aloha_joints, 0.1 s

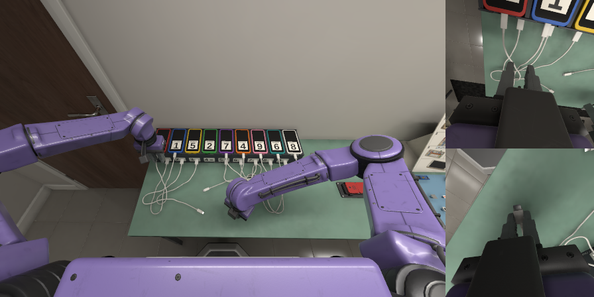R joints 82 29 62 125 -92 -82 -16, 291 -57 858, 0 0 -100, 62 78 0, 15. L joints 107 55 55 106 72 81 -157, 481 263 952, -1 0 -100, -1 -100 0, 22. Torso joints 833. Base. Head 0 55. Camera 122 0 1538, 57 0 -82, 0 -100 0
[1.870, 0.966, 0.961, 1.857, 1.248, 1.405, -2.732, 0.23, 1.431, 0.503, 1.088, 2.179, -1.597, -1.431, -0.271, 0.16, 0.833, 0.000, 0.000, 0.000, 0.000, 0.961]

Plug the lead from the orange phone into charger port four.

[1.870, 0.966, 0.961, 1.857, 1.248, 1.405, -2.732, 0.23, 1.455, 0.506, 1.101, 2.188, -1.562, -1.441, -0.248, 0.00, 0.833, 0.000, 0.000, 0.000, 0.000, 0.961]
